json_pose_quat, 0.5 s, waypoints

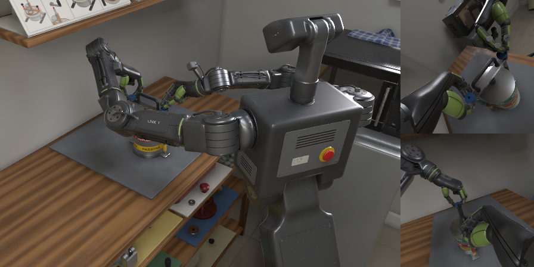R 434 243 234, 2 72 -70, 100 -2 1, 0, tips 16 41 124, 24 50 125, 6 48 123, -10 42 61, -21 41 55. L 565 329 215, 0 0 -100, -23 97 0, 20, tips 16 -29 124, 24 -65 125, 5 -62 124, -10 -41 58, -22 -41 52. Base. Camera -716 611 933, 76 -33 -56, -37 -93 5
{"right": {"position": [0.434, 0.243, 0.234], "rotation": [0.269, -0.657, -0.645, -0.281], "gripper": 0.000, "thumb": [0.016, 0.041, 0.124], "index": [0.024, 0.050, 0.125], "middle": [0.006, 0.048, 0.123], "ring": [-0.010, 0.042, 0.061], "little": [-0.021, 0.041, 0.055]}, "left": {"position": [0.565, 0.329, 0.215], "rotation": [0.001, -0.117, 0.993, -0.002], "gripper": 0.020, "thumb": [0.016, -0.029, 0.124], "index": [0.024, -0.065, 0.125], "middle": [0.005, -0.062, 0.124], "ring": [-0.010, -0.041, 0.058], "little": [-0.022, -0.041, 0.052]}, "base": [0.000, 0.000, 0.000]}

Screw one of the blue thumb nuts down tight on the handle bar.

{"right": {"position": [0.433, 0.243, 0.226], "rotation": [0.269, -0.660, -0.645, -0.275], "thumb": [0.017, 0.044, 0.122], "index": [0.023, 0.048, 0.124], "middle": [0.006, 0.049, 0.124]}, "left": {"rotation": [0.000, -0.530, 0.848, 0.003], "gripper": 0.019, "thumb": [0.015, -0.030, 0.124], "index": [0.024, -0.064, 0.125], "middle": [0.006, -0.063, 0.125], "ring": [-0.010, -0.040, 0.066], "little": [-0.021, -0.039, 0.060]}}
